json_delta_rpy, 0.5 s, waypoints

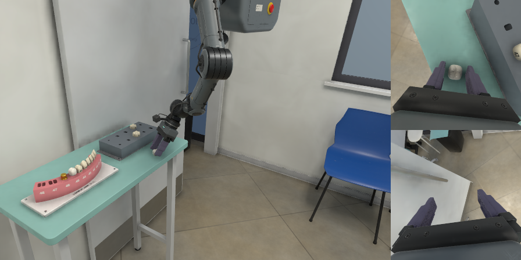R 360 -243 253, 51 -19 -84, -77 -54 -35, 94. L 108 413 21, 19 49 -85, 93 -37 0, 47. Base. Camera -683 1121 618, 57 -70 -42, -76 -65 6

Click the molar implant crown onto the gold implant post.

{"right": {"position": {"x": -0.1, "y": 0.0, "z": 0.0}}, "left": {"position": {"x": -0.5, "y": 0.2, "z": -0.9}, "rotation": {"roll": -0.1, "pitch": 0.1, "yaw": 0.0}, "grip": 0.07}, "base": {"forward": 0.0, "left": 0.1, "turn_left": 0.0}}
